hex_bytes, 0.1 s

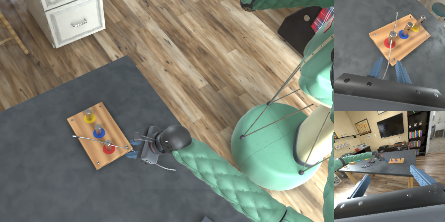R 258 711 1006, -54 17 -83, -84 0 55, 110. L -33 981 423, -63 76 17, 23 -3 97, 36. Camera 1032, 7 86 50, 100 -8 0

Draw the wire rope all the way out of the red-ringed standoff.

8008008008008008000008007F5811800800800AB8
